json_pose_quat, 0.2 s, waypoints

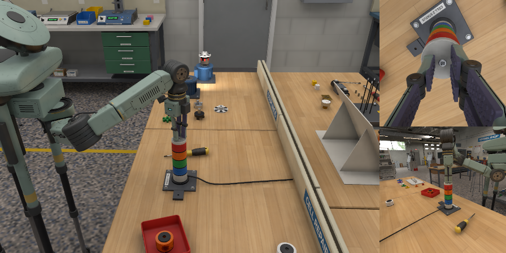R 715 -79 219, 0 0 -100, 53 85 0, 19. Base. Camera 838 -1132 848, -7 87 -49, 100 7 -2
{"arm": {"position": [0.715, -0.079, 0.219], "rotation": [0.001, 0.276, 0.961, -0.001], "gripper": 0.019}, "base": [0.000, 0.000, 0.000]}

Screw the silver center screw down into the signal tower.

{"arm": {"rotation": [0.001, 0.035, 0.999, -0.001]}}
